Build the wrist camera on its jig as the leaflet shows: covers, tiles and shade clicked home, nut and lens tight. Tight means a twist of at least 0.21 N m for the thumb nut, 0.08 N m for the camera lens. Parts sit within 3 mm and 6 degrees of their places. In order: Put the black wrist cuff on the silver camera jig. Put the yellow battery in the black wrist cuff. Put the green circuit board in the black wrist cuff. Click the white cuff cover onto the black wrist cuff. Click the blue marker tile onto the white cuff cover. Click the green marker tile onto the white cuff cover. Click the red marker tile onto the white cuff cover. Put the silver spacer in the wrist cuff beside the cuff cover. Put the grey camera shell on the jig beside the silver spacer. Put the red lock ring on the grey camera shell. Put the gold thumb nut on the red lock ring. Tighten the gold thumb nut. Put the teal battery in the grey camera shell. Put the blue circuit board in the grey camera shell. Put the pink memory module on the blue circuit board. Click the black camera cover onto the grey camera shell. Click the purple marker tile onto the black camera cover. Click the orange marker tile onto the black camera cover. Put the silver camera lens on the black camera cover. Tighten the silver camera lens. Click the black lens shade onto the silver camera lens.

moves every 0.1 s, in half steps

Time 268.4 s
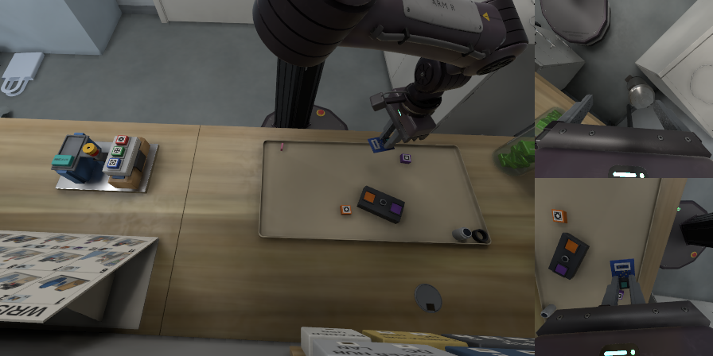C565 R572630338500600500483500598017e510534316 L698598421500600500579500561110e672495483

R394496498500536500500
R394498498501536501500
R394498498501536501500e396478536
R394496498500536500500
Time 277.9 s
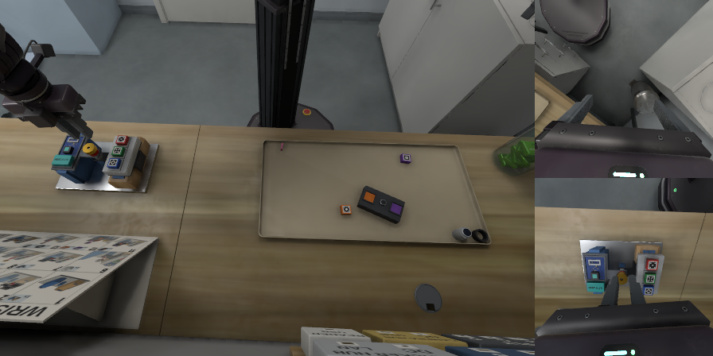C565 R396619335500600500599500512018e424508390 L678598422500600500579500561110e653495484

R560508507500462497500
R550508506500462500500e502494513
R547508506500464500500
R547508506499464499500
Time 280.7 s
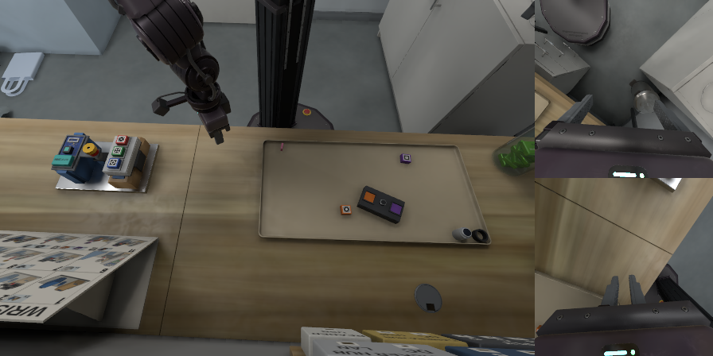C565 R470631342500600500449500586018e427506371 L678598422500600500579500561110e653495484

R547508506500462500500
R545508505499464499500
R547506506499464499500
R547506506500464500500
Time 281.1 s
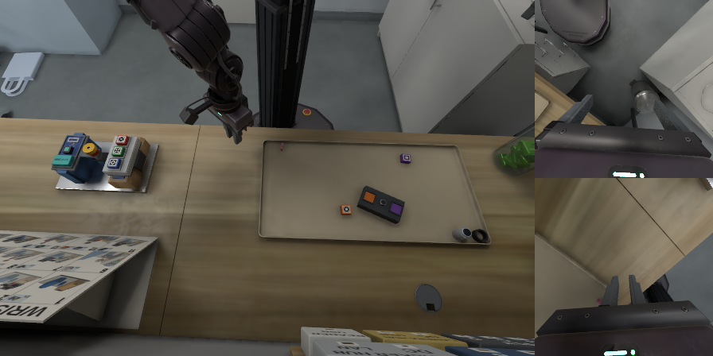C565 R480633343500600500427500568018e429510362 L678598422500600500579500561110e653495484

R547508506500464500500
R547508506500462500500
R545506505500462500500
R548506505500464500500
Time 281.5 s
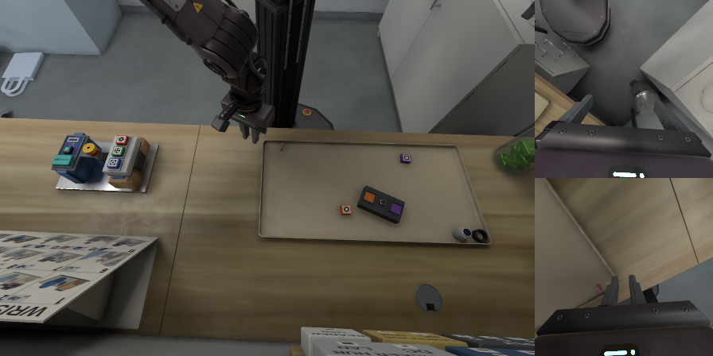C565 R491635344500600500410500544018e433516353 L678598422500600500579500561110e653495484

R552508506500464500500
R561510509500466500500
R569510508500470500500
R565510507500478500500
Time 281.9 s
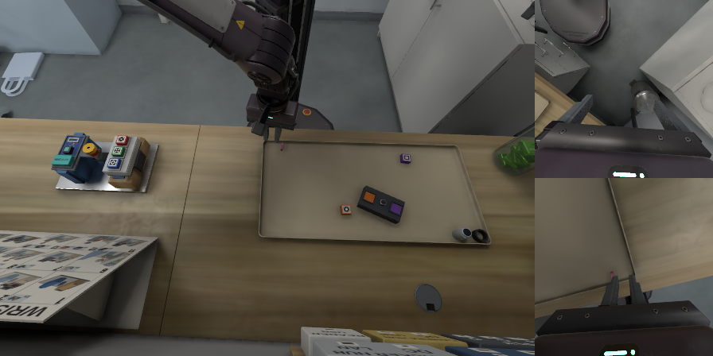C565 R505637345500600500402500521018e441526342 L678598422500600500579500561110e653495484

R551508505500490500500
R530504504
R511502503499500499500
hold
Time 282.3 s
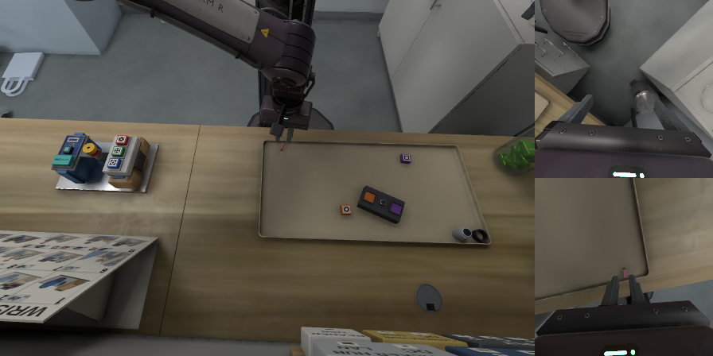C565 R511638346500600500402500519018e446531337 L678598422500600500579500561110e653495484

hold
hold
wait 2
R497498500
hold
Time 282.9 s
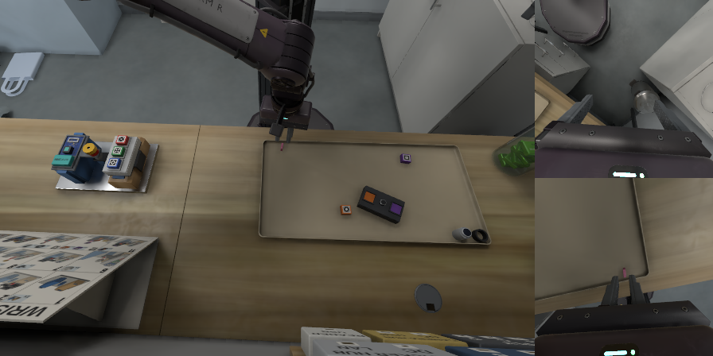C565 R511638345500600500402500519018e446531337 L678598422500600500579500561110e653495484

hold
hold
R497518500500498500500
R497536500
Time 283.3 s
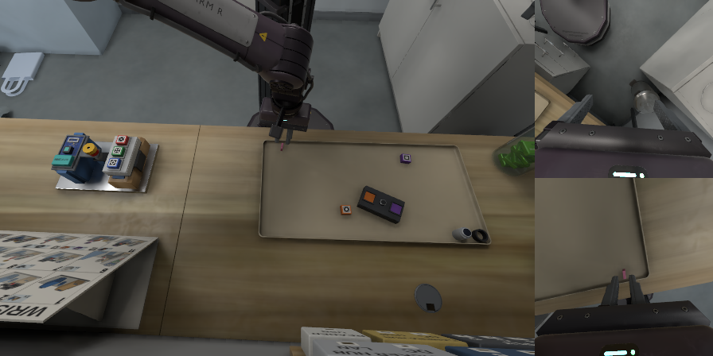C565 R511641345500600500402500518018e446531337 L678598422500600500579500561110e653495484

R497544500
R497540500500498500500
R499532501e515510487
R499522501
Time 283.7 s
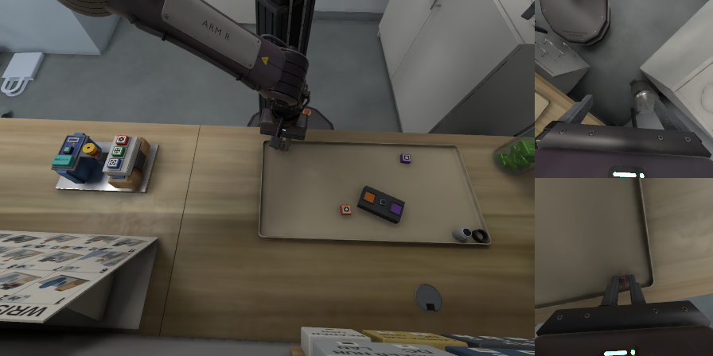C565 R511649345500600500401500517018e450535335 L678598422500600500579500561110e653495484

R500510500
hold
hold
R499498501500500500482
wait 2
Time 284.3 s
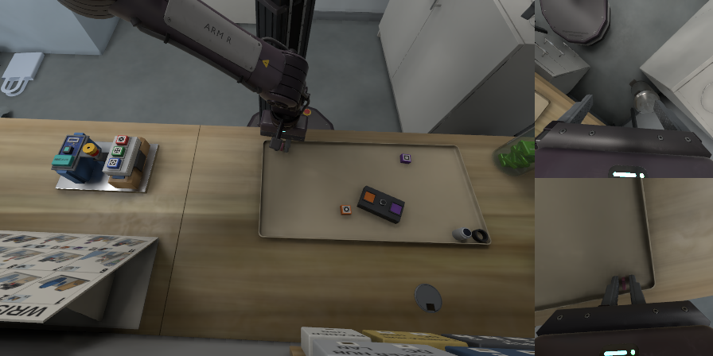C565 R511649345500600500402500517018e450535334 L678598422500600500579500561110e653495484

R499500501
hold
hold
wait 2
R492476500
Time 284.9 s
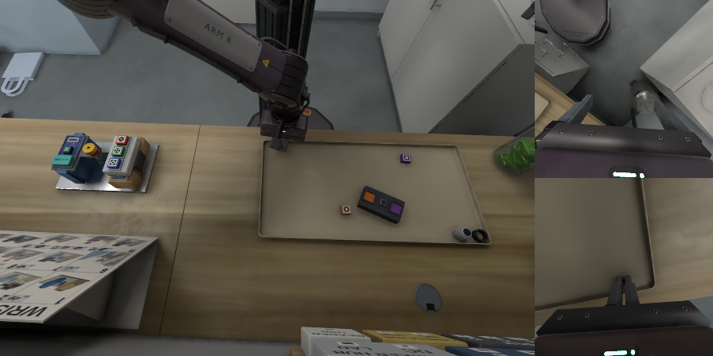C565 R511649345500600500402500517005e450535334 L678598422500600500579500561110e653495484

R480450500
R456440499500504500500
R431442497500508500500
R411456498500514500500
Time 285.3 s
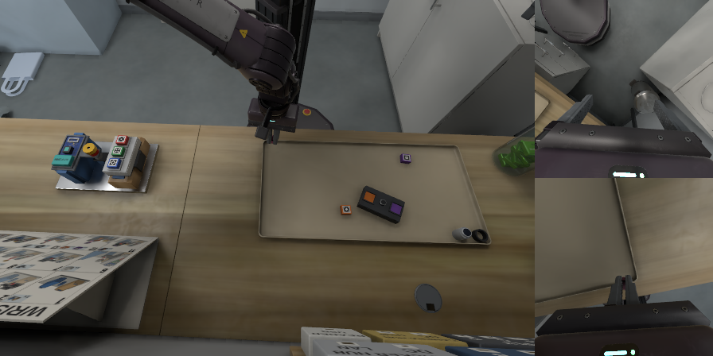C565 R502638345500600500402500520005e440525343 L678598422500600500579500561110e653495484

R400468498500524500500
R395476496500532500500
R398478496500534500500
R398478496500536500500e475446587
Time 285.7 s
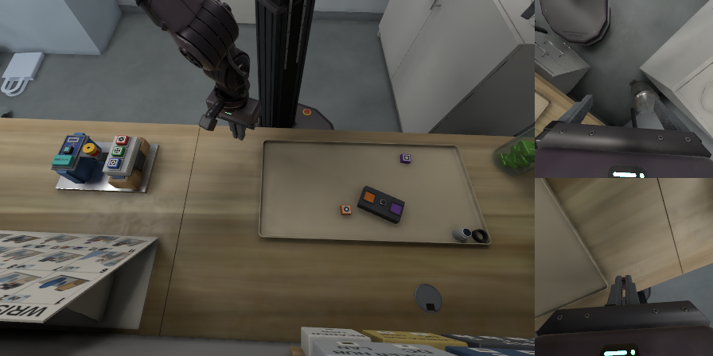C565 R479632344500600500409500541005e429509362 L678598422500600500579500561110e653495484

R398478496500538500500e483454584
R397480498500538500500e490458577
R397480498500536500500
R398480496500536500500
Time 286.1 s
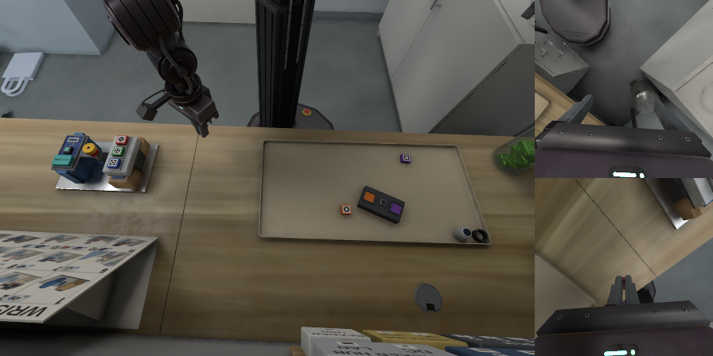C565 R457627343500600500424500565005e427500380 L678598422500600500579500561110e653495484

R397480498500538500500
R397480498500538500500
R395482496500538500500e501490534
R395484496499538501500e499498527
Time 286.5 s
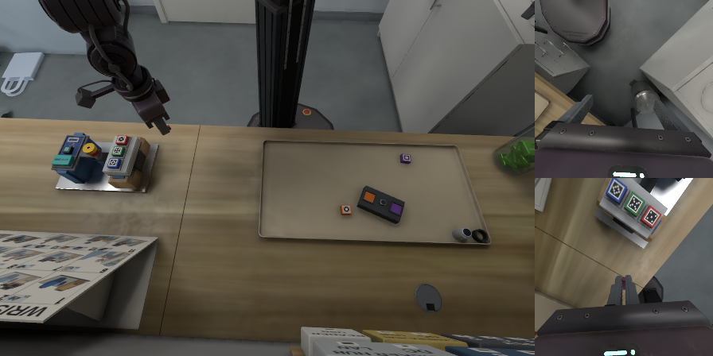C565 R435623342501600500446500584005e428495389 L678598422500600500579500561110e653495484

R397484498499536501500e500502514
R398486496500536500500e499506507
R397488498501538501500e496512499
R397492498501538501500e494516492
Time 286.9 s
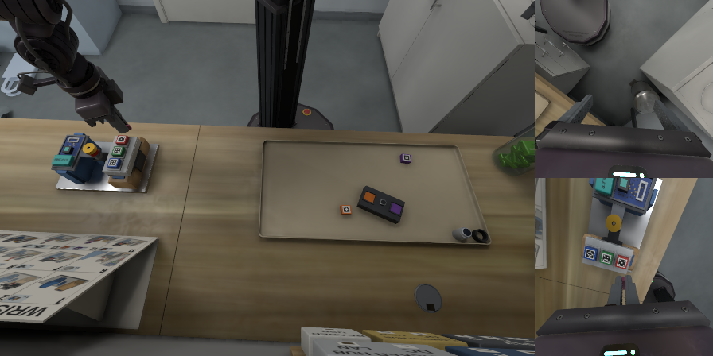C565 R412620341500600500472500596005e427496391 L678598422500600500579500561110e653495484

R397498498500536500500
R395506496500534500500
R395512496499530501500
R405518498499522501500
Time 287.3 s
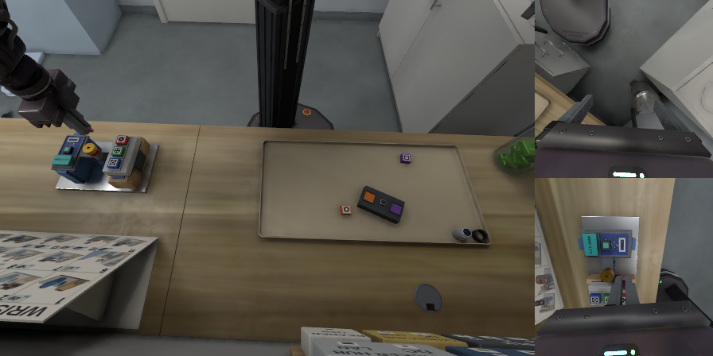C565 R389621340501600500497500600005e425503385 L678598422500600500579500561110e653495484

R419522500499514501500
R445524500
R467522499
R486514500
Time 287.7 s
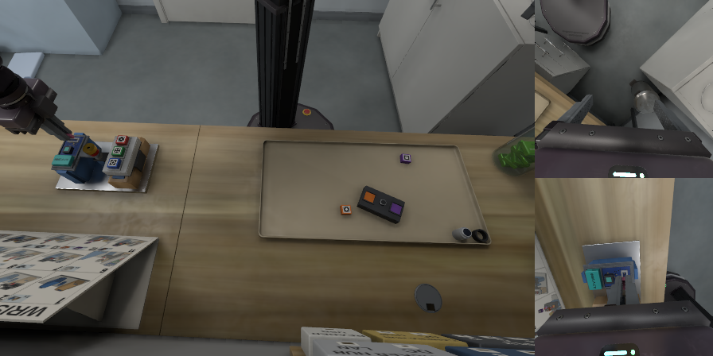C565 R376627339500600500504500600005e425511378 L678598422500600500579500561110e653495484

R497504503501500501500
hold
hold
R500498503
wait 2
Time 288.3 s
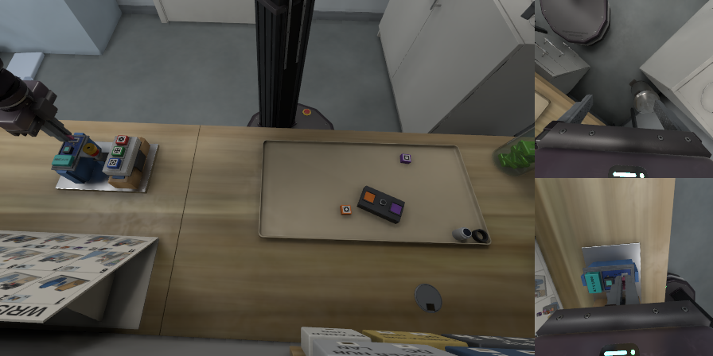C565 R376627339500600500504500600005e425511377 L678598422500600500579500561110e653495484

R500498506
hold
hold
hold
R503502503
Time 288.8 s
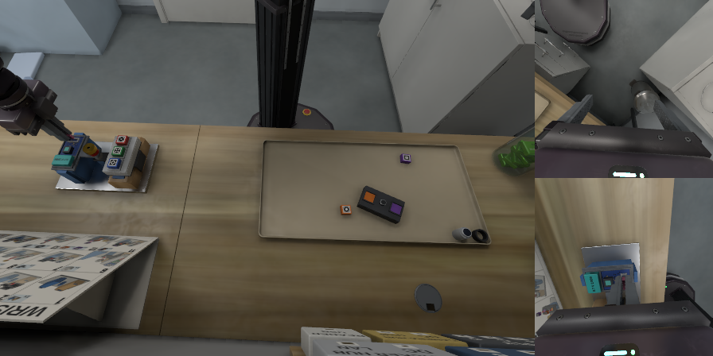C565 R376627340500600500504500600005e425511378 L678598422500600500579500561110e653495484

R503504503
R502506504
R500506503
R500504500
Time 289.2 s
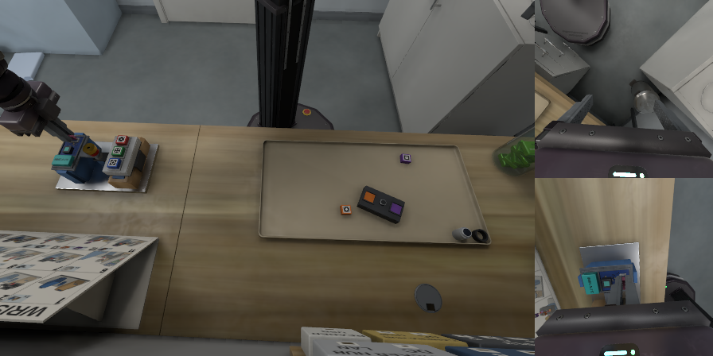C565 R376629340500600500504500600005e424512378 L678598422500600500579500561110e653495484

R500502500
R500502503
R500504503
R500504503
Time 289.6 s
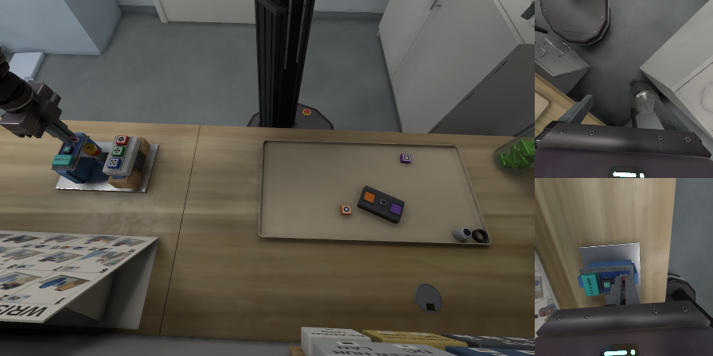C565 R376630340500600500504500600005e424513377 L678598422500600500579500561110e653495484

R500504503
hold
hold
R501500501499500499515
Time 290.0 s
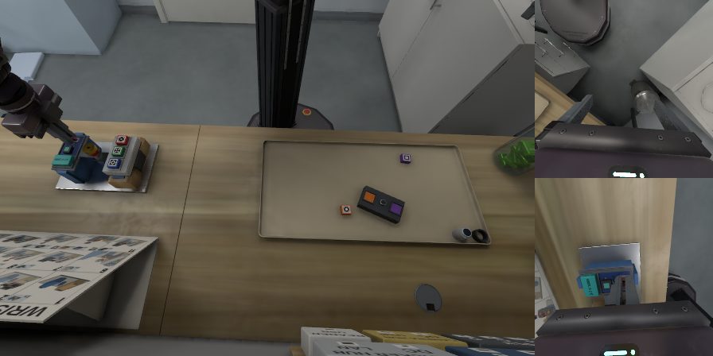C565 R376630340500600500504500600005e424513377 L678598422500600500579500561110e653495484

R501500501499500499508
hold
hold
hold
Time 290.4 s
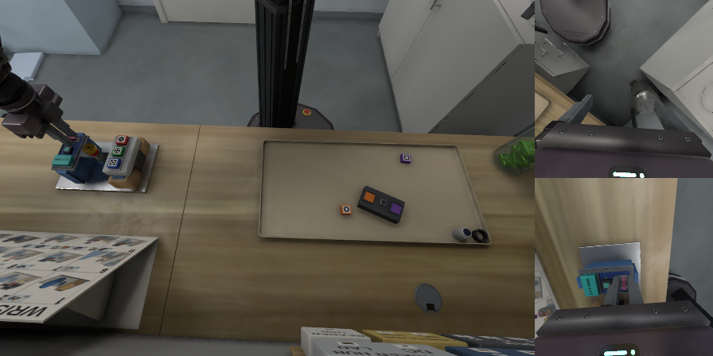C565 R376630340500600500504500600013e424513378 L678598422500600500579500561110e653495484

hold
R500496503
R500482503
R500470503500500500540
R513462501500500500540
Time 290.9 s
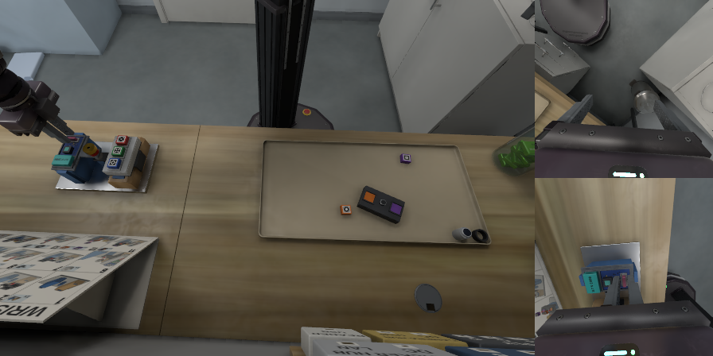C565 R376627340500600500504500600013e425511378 L678598422500600500579500561110e653495484

R534460496500500500540
R561470492500500500540e502468532
R586482486500502500536
R599494484
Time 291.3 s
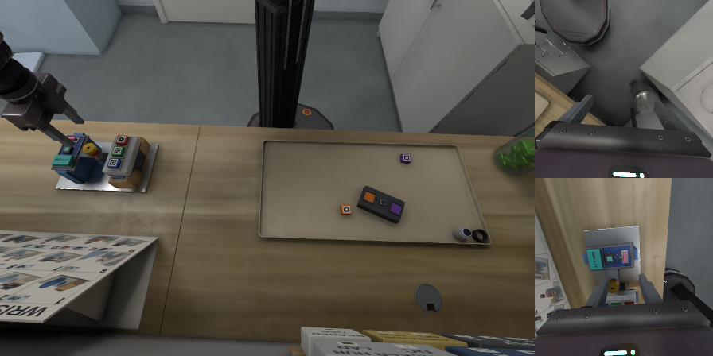C565 R389621337500600500504500600053e425504385 L678598422500600500579500561110e653495483

R602500484500504500500
R603504482499506499500
R603504482499508499500
R603504482501508499500
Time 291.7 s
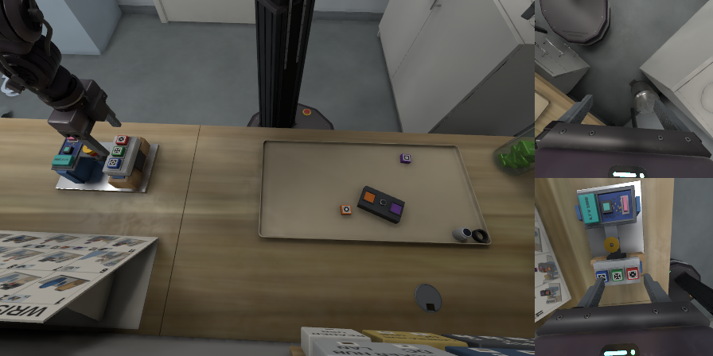C565 R411621333500600500508501600070e425502388 L678598422500600500579500561110e653495484

R603506482501508499500e497514492
R604508481500506500500e496520490
R603508482500506500500
R603508482499508499500
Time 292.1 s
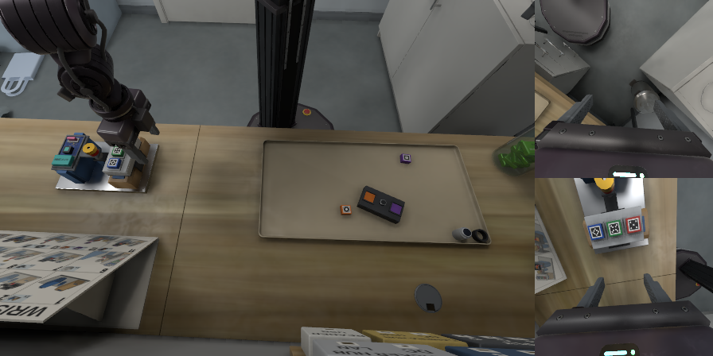C565 R434623329500600500514500599070e425505385 L678598422500600500579500561110e653495484

R602508484500508497500
R601508481501508499500
R601510481500508500500
R603510482500508500500
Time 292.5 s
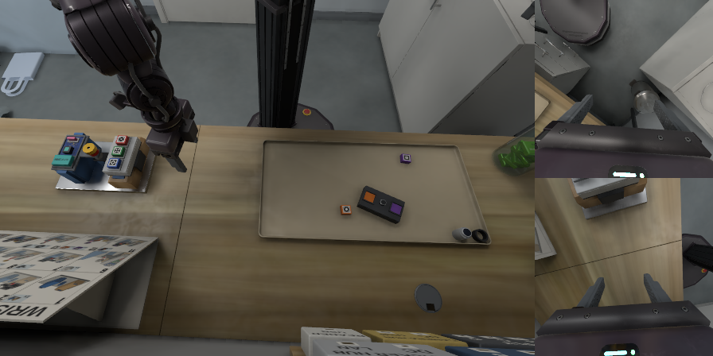C565 R457625325500600500520500598070e425510375 L678598422500600500579500561110e653495484

R602508484500508500500e513536435
R603508482500506500500
R602510484500506500500
R602510484500508500500
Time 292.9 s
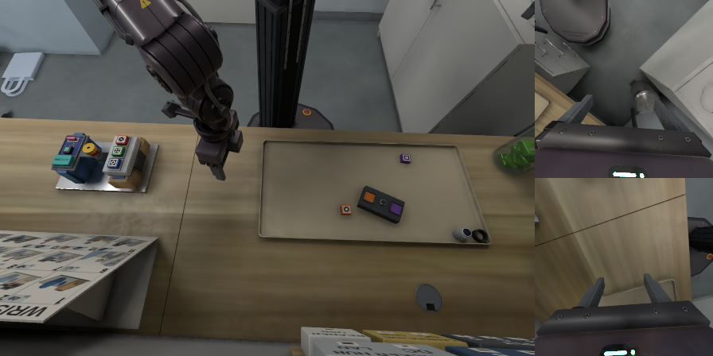C565 R479628321500600500525500597070e430518359 L678598422500600500579500561110e653495484

R601510481499508499500
R601510481499508499500
R603508482501508499500
R602508484501508499500
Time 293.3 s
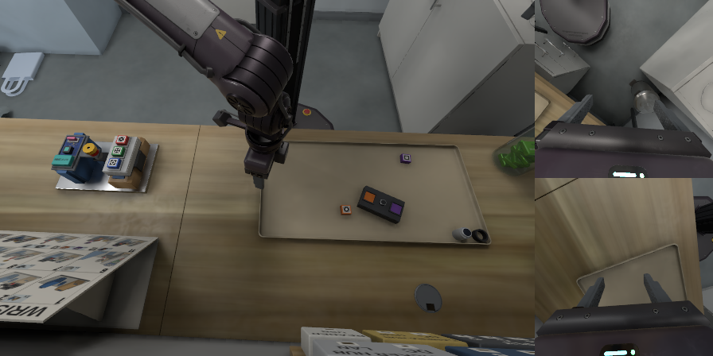C565 R502630316500600500531500595070e442525341 L678598422500600500579500561110e653495484

R602510484500508500500
R602510484500506500500
R600510482500506500500e588520440
R601508481499508499500e594522449
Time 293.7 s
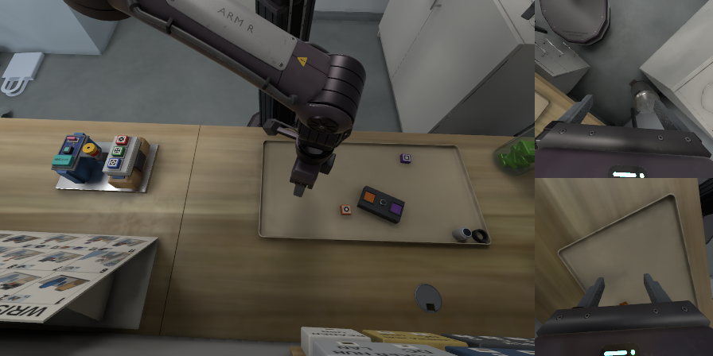C565 R524633313500600501537499593070e460531327 L678598422500600500579500561110e653495484

R601508481499508499500e597524457
R600510485500508500500e598520464
R600508482500508500500
R601508481500506500500
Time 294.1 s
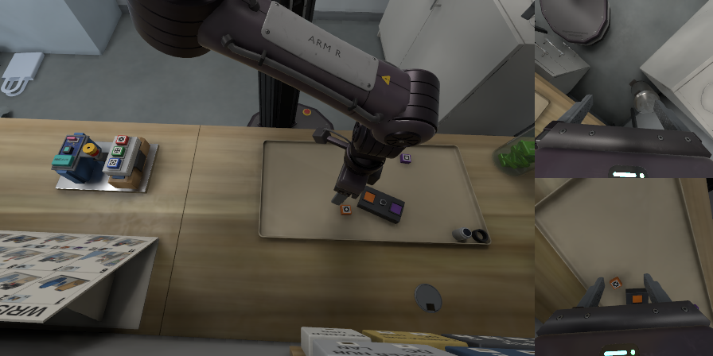C565 R547635308500600500543500591070e481535319 L678598422500600500579500561110e653495484

R599510484499504499500
R590508484
R580506486499502499500
R561504489
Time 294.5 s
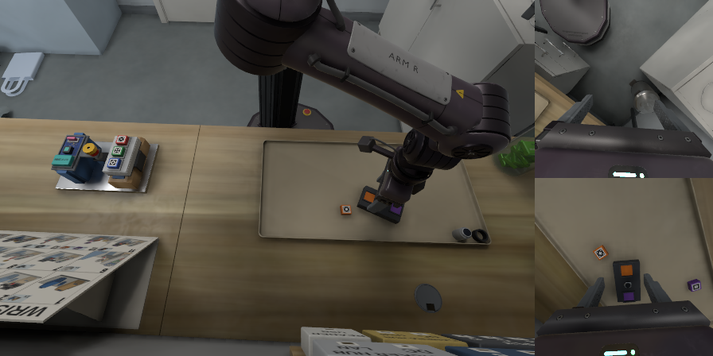C565 R568637305500600500545500589070e501539318 L678599422500600500579500561110e653495484

R538504492
R517500497
hold
hold
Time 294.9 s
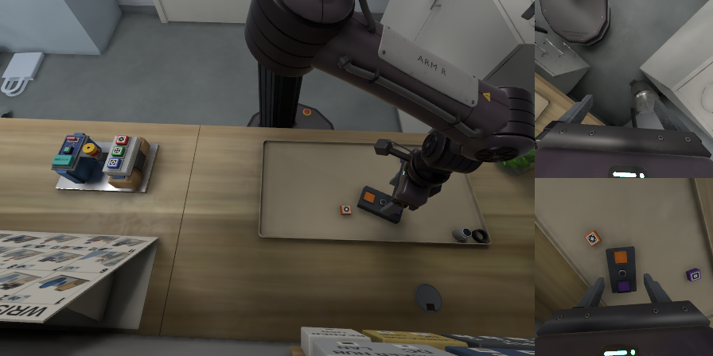C565 R574637304500600500545500589070e506540318 L678599422500600500579500561110e653496485

hold
R497500500
hold
R497510500
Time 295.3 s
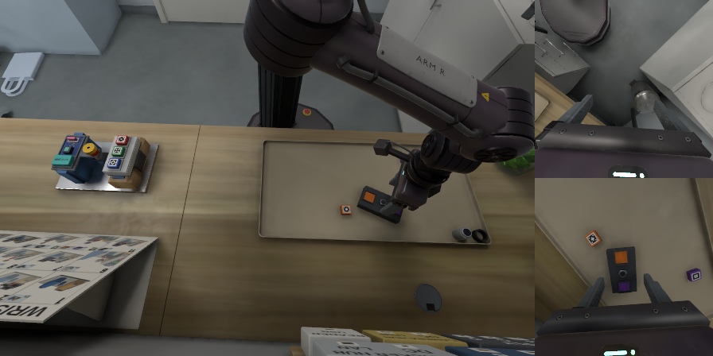C565 R573638303500600500545500589070e506540318 L678599422500600500579500561110e653496484

R496526499
R496538499
R496544499
R497538500500500500500
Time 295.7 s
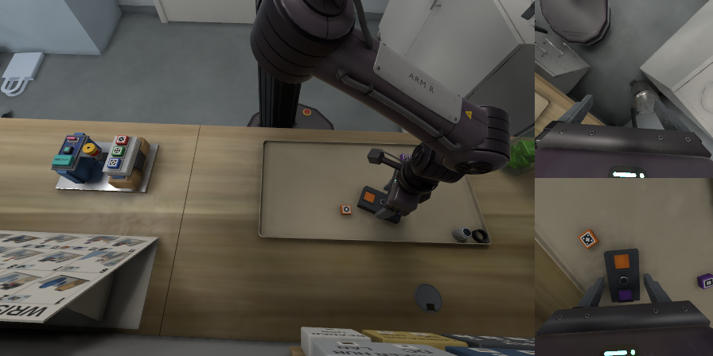C565 R573646303500600500545500589070e508543320 L678599422500600500579500561110e653496484

R496528502
R497514500
hold
R499500501
R499498501500500500460
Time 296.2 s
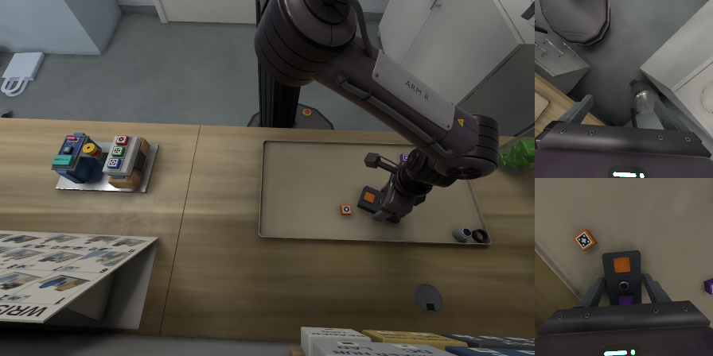C565 R573649303500600500545500589070e509545320 L678599422500600500579500561110e653496484

R497498500500500500460
R497498500500500500460
R497500500500500500460
R499500501500500500490
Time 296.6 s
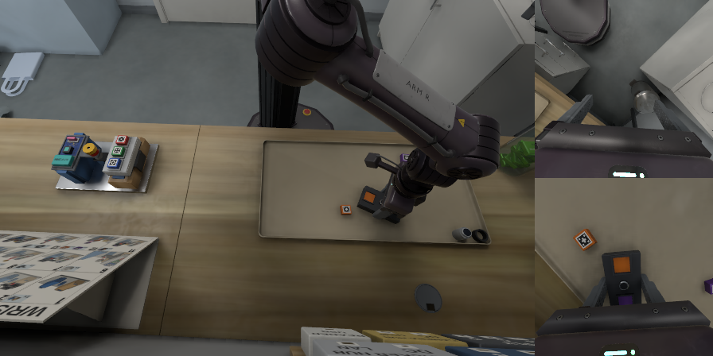C565 R573649303500600500545500589057e510545320 L678599422500600500579500561110e653496484

R497500503500500500490
R496500502500500500490
hold
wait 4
R492476500e494484494
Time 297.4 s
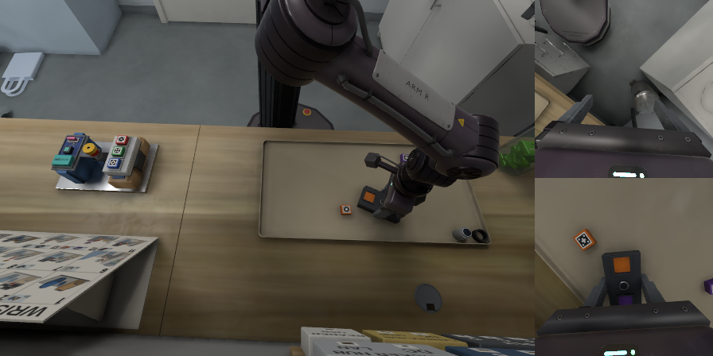C565 R573649303500600500545500589057e510545320 L678599422500600500579500561110e653495484

R480452503e479470488
R458440507
R434442511501502499500
R414454512501506499500
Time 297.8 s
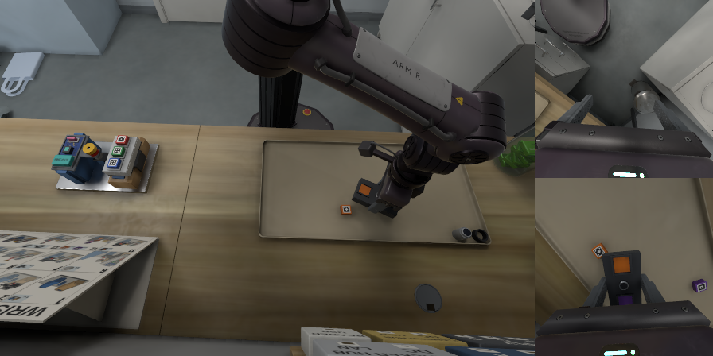C565 R565638304500600500545500589057e498539318 L678599422500600500579500561110e653496485

R403468515500508500500
R398476516500512500500
R398480516501516501500
R398480516501520501500
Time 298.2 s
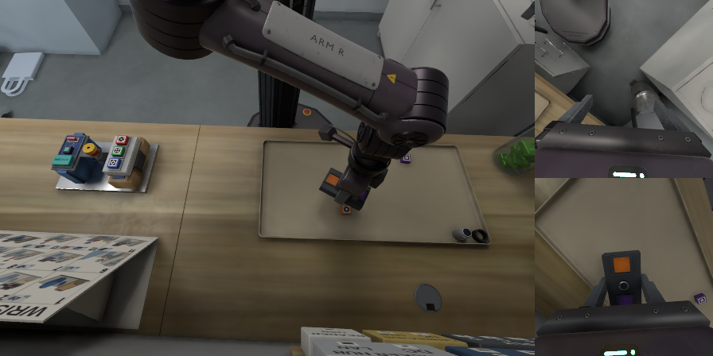C565 R543632307500600500553500585057e476535320 L678598422500600500579500561110e653496484

R398480516500520500500
R397480515500520500500
R396480516500520500500
R398480516500520500500
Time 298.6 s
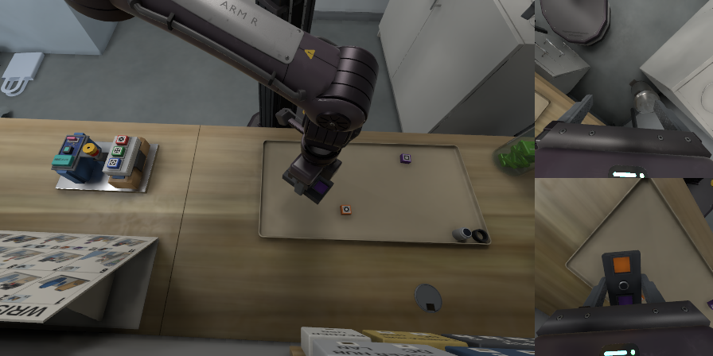C565 R521628311500600499566500575057e455530329 L678598422500600500579500561110e653495484

R398480516500520500500
R398480516501520501500
R398480516501520501500
R398480516500520500500
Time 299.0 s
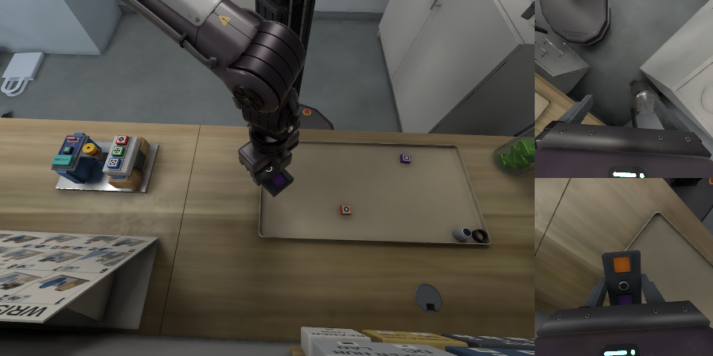C565 R498624314500600500577500564057e439523344 L678598422500600500579500561110e653495484

R398480516500520500500e446472579
R398480516500520500500e454478583
R398482516500520500500
R398482516500520500500
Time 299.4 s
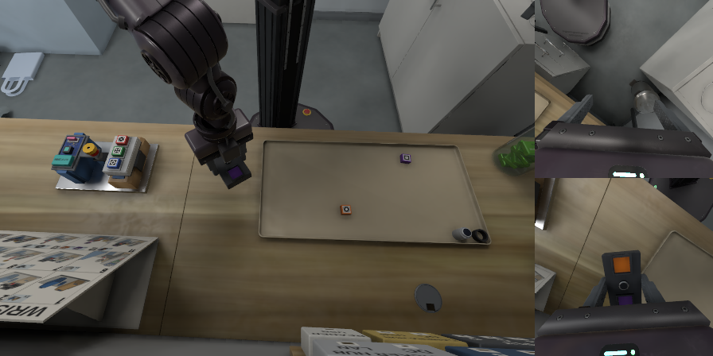C565 R476619317500600500585500552057e428517363 L678598422500600500579500561110e653496484

R398482516500520500500
R398484516501520501500
R397484518500520500500e489484564
R398486516500520500500e491488558
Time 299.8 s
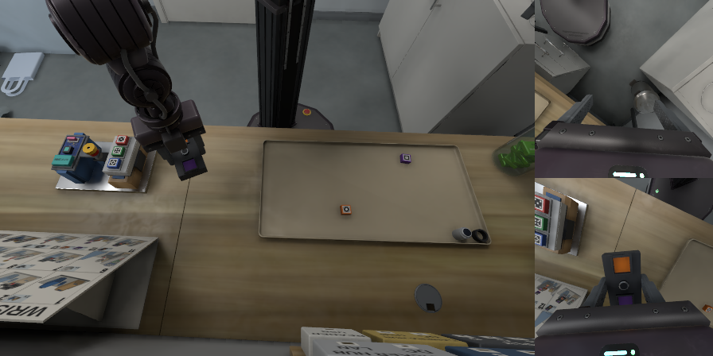C565 R454616320500600500592500538057e424512379 L678598422500600500579500561110e653495484

R398488516500520500500e497486547
R397490518500520500500e499490538
R397490518500522500500
R397492518499522501500
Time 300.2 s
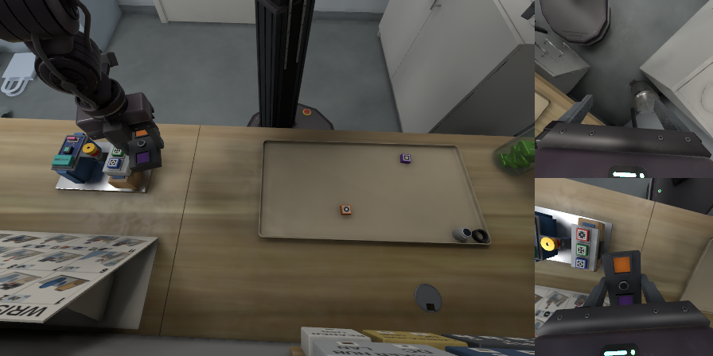C565 R431614324501600500597499523057e424509388 L678598422500600500579500561110e653495484

R397496518500520503500
R396500516501520501500
R397504515500520500500
R400510515499518501500
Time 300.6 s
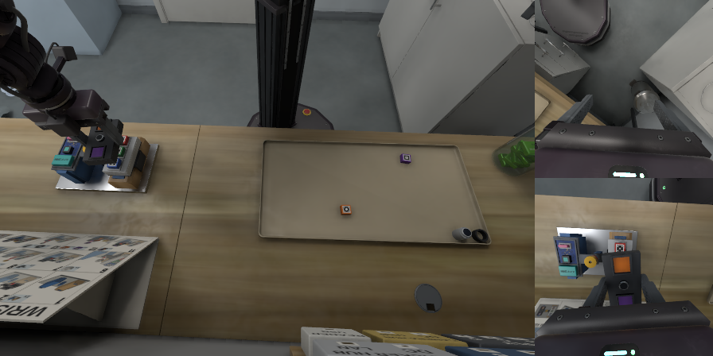C565 R409614327500600500600500508057e424508390 L678598422500600500579500561110e653495484

R400516518499516501500
R400520518500514500500
R401524516500512500500
R415532513
